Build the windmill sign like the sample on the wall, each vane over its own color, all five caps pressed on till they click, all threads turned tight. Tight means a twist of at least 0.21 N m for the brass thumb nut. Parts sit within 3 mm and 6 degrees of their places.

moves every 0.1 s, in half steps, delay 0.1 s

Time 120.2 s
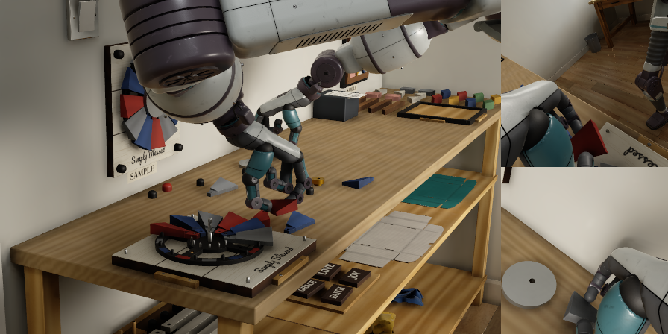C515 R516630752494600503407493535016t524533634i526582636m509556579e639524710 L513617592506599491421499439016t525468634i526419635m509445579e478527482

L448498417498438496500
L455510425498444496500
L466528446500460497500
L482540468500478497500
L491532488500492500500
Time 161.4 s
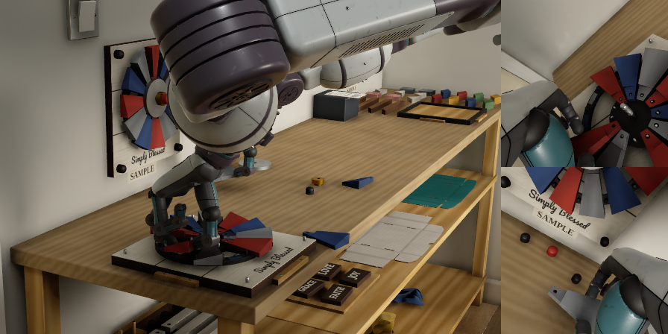C515 R491628686502600498418502558019t525531634i526584635m509555579e616532701 L475625563502598481589490455019t525469634i525417636m509444578e492527452

R549464596500558500500e533486516 L500500500
R551462598500558500500e527486514
R553462599500560497500e524486511
R551462598500560497500e518486509
R551464595501560498500e512486507
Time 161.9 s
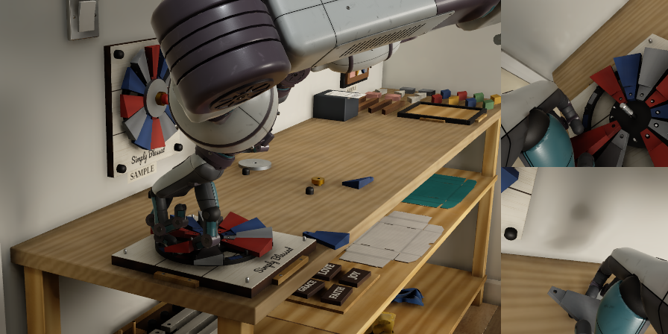C515 R503619710500600497457503590019t525531634i526584635m509555579e624529705 L475625563502598481589490455019t525469634i525417636m509444578e492527452

R549466591501556498500e508486506
R539472573501544498500e505488504
R528480555501532498500 Lt500486495i503514494
R515490527501518498500 Lt500495498i501505498
R505496509 Lt500501500i500499500
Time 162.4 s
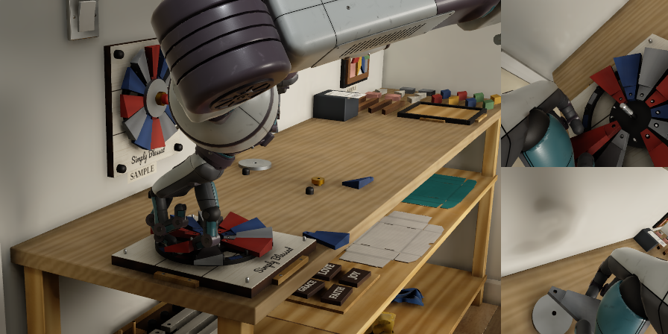C515 R513612729499600497495503600019t525531634i526584635m509555579e627526706 L475625563502598481589490456019t525469634i526416636m509444578e492527452

hold
Lt500502500
Lt500502500i499498500
Lt500504500i499495500m500501505
Li499494500m500502509
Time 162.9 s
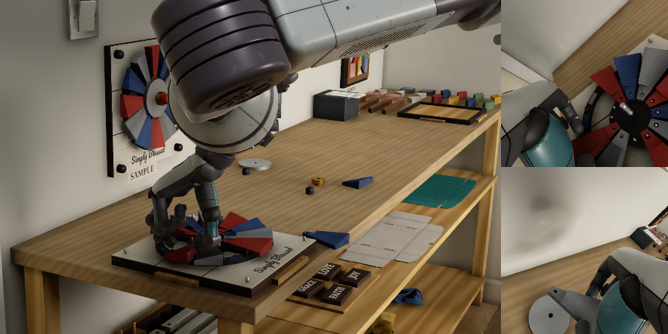C515 R513612729500600497496503600019t525531634i526584635m509555579e627526706 L475625563502598481589490455022t525471634i525415636m509444578e492527452

Li500496499m500502509
Lm500500508
L500496500t500500499m500500506
L500480503
L501462511
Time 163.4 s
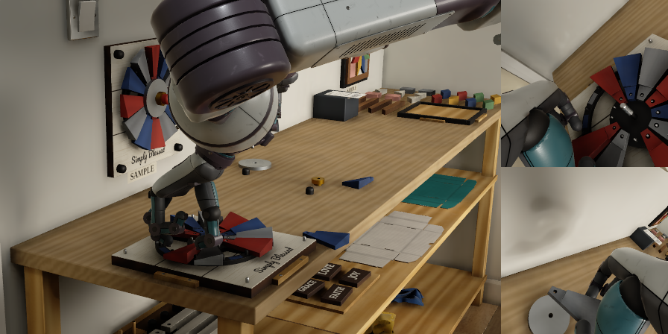C515 R513612729500600497496503600019t525531634i526584635m509555579e627526706 L475625563502598481589490455026t525474633i525410635m509446592e492527452

L514450534503500500500
L532454557503502500500
L552476583504504501500e470530565
L567498600503506502500e464546589
L575512609504508501500e466558606
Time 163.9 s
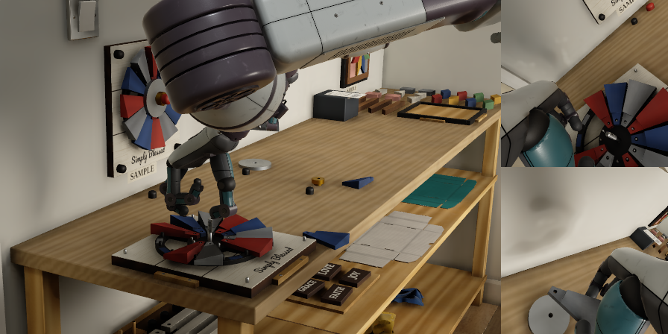C515 R513612729500600497496503600019t525531634i526584635m509555579e627526706 L482615576501599484588492454026t524474633i525410635m509446592e489529459

L576512612504508501500e473562610
L577514610506506502500e478562614
L577510610506506502500e485560617
L578512608506508502500e491558619
L577510610506508502500e498556620
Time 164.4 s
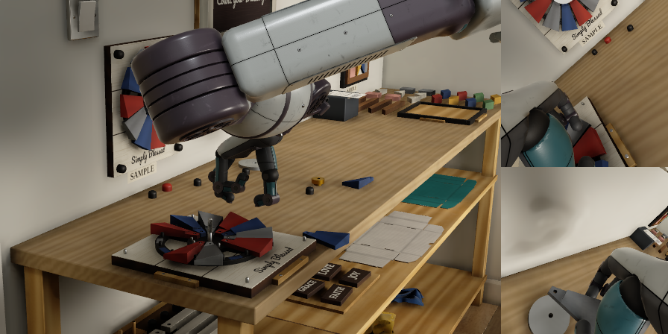C515 R513612729500600497496503600019t525531634i526584635m509555579e627526706 L501618604499599488585495448026t524474633i525410635m509446592e482544487

L577512610506506502500e505554620
L574512610507506501500e513548621
L575512609507506501500e518544620
L576512607507508501500e525542618
L577510610506508502500e532538618
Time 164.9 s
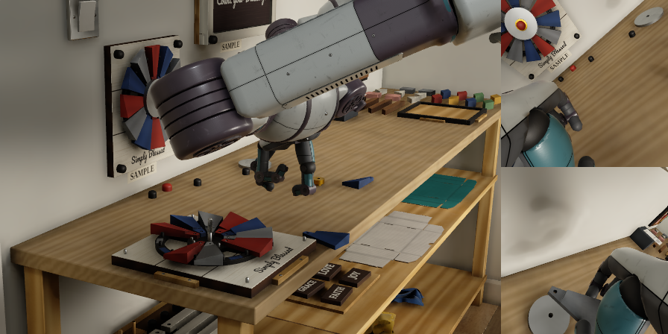C515 R513612729500600497496503600019t525531634i526584635m509555579e627526706 L520621633497600493582499443026t524474633i525410635m509446592e484557518

L575512609506508502500e538534615
L575512609507506501500e543530611
L576512607507506501500e546526607
L575510609507506501500e552522606
L575512609507508501500e555520603
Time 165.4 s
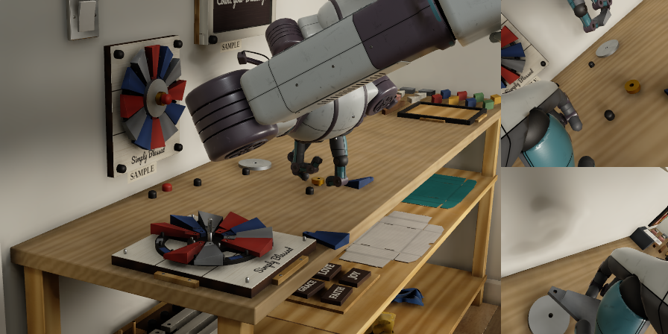C515 R513612729500600497496503600019t525531634i526584635m509555579e627526706 L539624661496600498579502439026t525474633i525410635m509446592e493565548

L575512606507508501500e557518597
L570510602509506502500e559514591
L558506585507504501500e551508572
L544506561506504499500e539504551
L521504532
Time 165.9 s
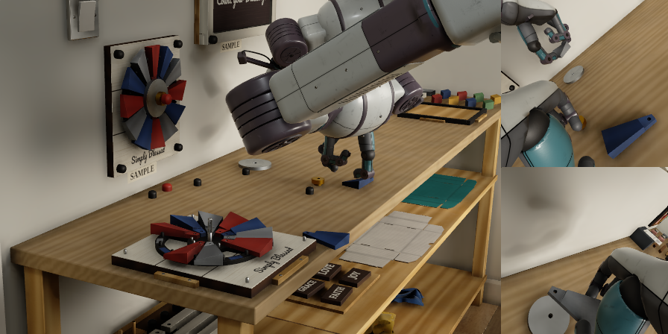C515 R513612729500600497496503600019t525531634i526584635m509555579e627526706 L557626686496600503576505435026t525474633i525410635m509446592e508569572

hold
hold
L498500499
L503500502
L512504514502502501500
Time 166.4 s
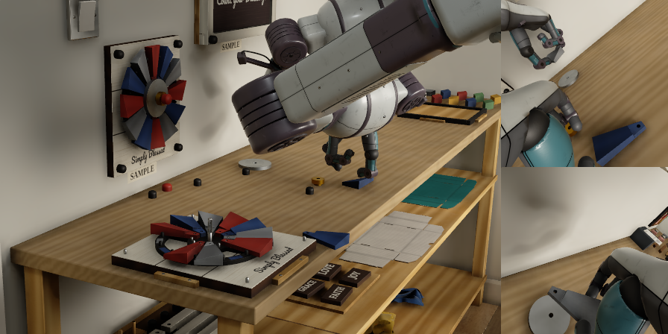C515 R513612729500600497496503600019t525531634i526584635m509555579e627526706 L558627688496600504575506434026t524474633i525410635m509446592e510569575

L522508524
L523518526499504502500
L520526520
L511532511
L505530504e509508502
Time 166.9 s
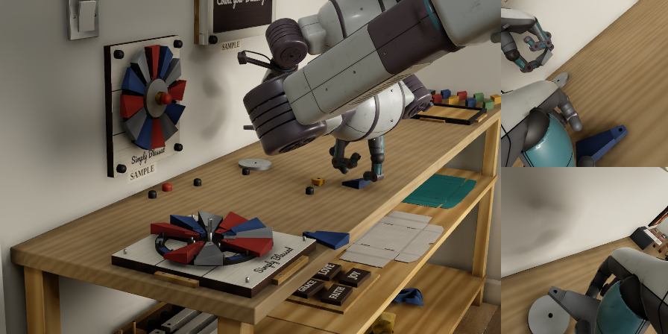C515 R513612729500600497496503600019t525531634i526584635m509555579e627526706 L563631693495600504574506433026t525474633i525410635m509446592e515571580

L500520500
hold
hold
hold
Lt500497500i500503500
Lt499495500i500505500
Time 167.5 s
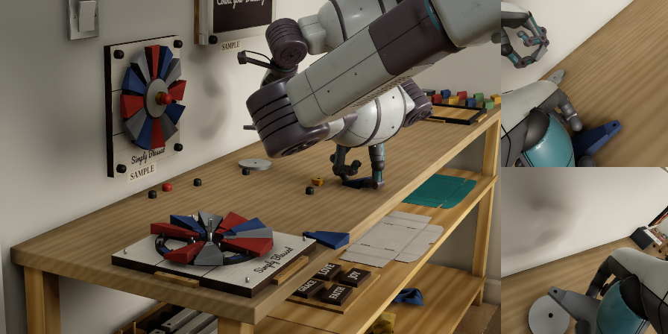C515 R513612729500600497496503600019t525531634i526584635m509555579e627526706 L563634694495600504574506433026t524474633i525410635m509446592e516572580

hold
Lt500497500i501505500
Lt500498500i500505500
Lt500503500i500501500
Lt501496498i501506497m500500499
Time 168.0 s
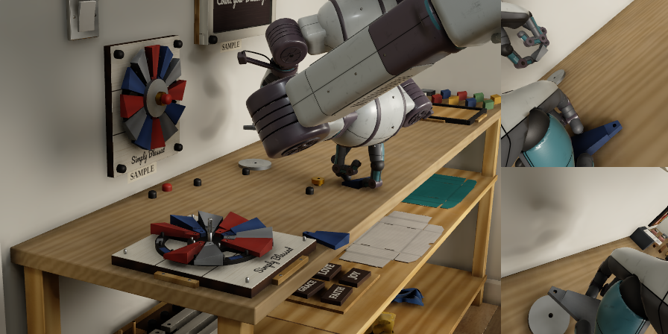C515 R513612729500600497496503600019t525531634i526584635m509555579e627526706 L563634694495600504574506433019t524470633i525415636m509446592e516572580

Lt501489496i502511495m500500496
Lt502483495i503515494
Lt501485495m500500496
L500496500t501483495i503516494m500500496
L500490500i502516493m500500496
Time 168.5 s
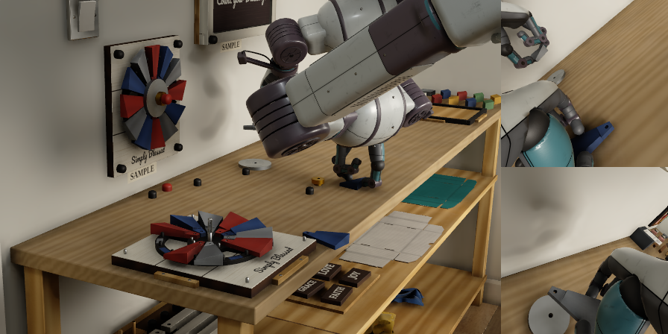C515 R513612729500600497496503600019t525531634i526584635m509555579e627526706 L563634694495600504574506433015t524468633i527418635m509446588e516572580

L502480501t501483494i502516493m500500496
L502470501t501483493i502516493m500500496
L502472501
Lt502484493m500500497
L498498499
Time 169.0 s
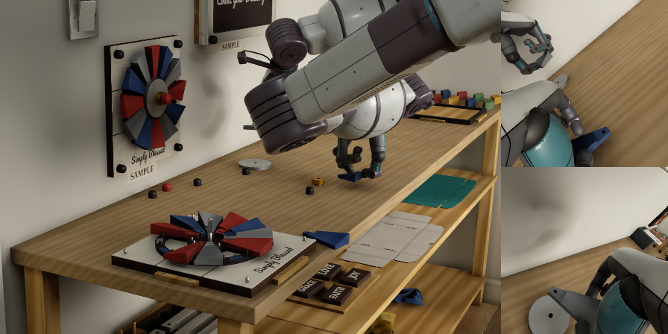C515 R513612729500600497496503600019t525531634i526584635m509555579e627526706 L563629694495600504574507433012t524465633i526419636m509446582e515571580

Lm500499498
L500500500
L500504500
L500514500e500500500
L500522500e501504498
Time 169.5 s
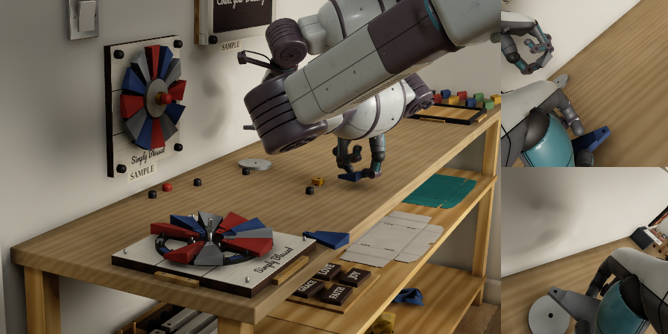C515 R513612729500600497496503600019t525531634i526584635m509555579e627526706 L563629694495600504574506433013t525465633i526419636m509445579e515571580

L500524500e502506497
L501520498
hold
Lt500492497i501509496
Lt499500500i500501500
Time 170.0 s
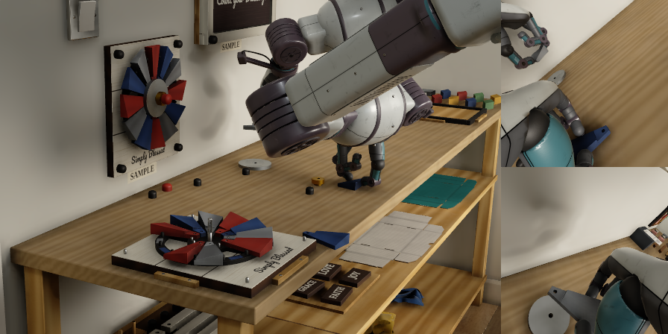C515 R513612729500600497496503600019t525531634i526584635m509555579e627526706 L563634694495600504574506433013t525465633i526419636m509445579e516572580

Lt500501500i500499500
hold
Lt501502500i500498500
Lt500502500i500498500
Lt499506501i499494500m500501505
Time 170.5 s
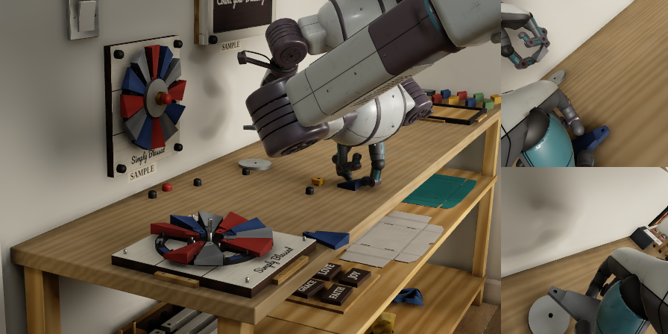C515 R513612729500600497496503600019t525531634i526584635m509555579e627526706 L563633694495600504574506433015t525466633i526418636m509445579e516572580

Lt499508500i499492499m500501508
Lt499507500i499492499m500501509
Lt500504499m500500508
Li500498500
Lm500499503
